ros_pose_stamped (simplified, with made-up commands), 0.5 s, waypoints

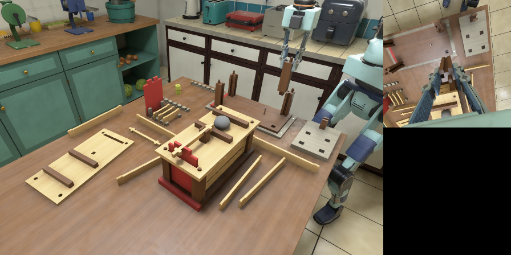R 550 17 301, 0 1 -100, -51 86 1, 29. Base. Camera 1165 657 625, -29 -75 -60, -94 35 0
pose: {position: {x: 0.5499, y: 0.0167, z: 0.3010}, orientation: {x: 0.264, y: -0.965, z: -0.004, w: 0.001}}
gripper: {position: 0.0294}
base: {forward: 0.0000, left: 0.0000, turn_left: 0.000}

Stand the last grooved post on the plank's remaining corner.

pose: {position: {x: 0.5469, y: 0.0168, z: 0.1886}, orientation: {x: 0.264, y: -0.964, z: -0.001, w: -0.003}}
gripper: {position: 0.0000}
base: {forward: -0.0001, left: 0.0001, turn_left: 0.000}
